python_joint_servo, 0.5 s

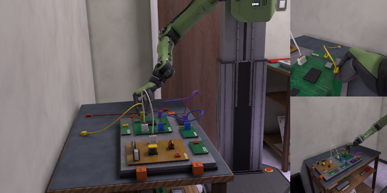R joints -17 50 82 -50 117, 389 -594 841, 43 -6 -90, 4 -100 8, 6, tips 16 32 124, 15 60 126, 7 45 62, -10 43 56. Torso joints 798. Base. Camera 1671 -613 1271, -96 3 -27, 4 100 -5
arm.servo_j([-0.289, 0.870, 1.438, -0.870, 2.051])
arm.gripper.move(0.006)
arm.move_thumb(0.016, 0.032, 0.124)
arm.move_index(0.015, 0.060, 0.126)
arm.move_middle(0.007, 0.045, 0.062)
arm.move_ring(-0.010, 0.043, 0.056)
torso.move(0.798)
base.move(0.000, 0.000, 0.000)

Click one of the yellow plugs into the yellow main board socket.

arm.servo_j([-0.225, 0.835, 1.416, -0.991, 2.054])
arm.gripper.move(0.000)
arm.move_thumb(0.017, 0.050, 0.118)
arm.move_index(0.019, 0.040, 0.118)
arm.move_ring(-0.010, 0.044, 0.056)
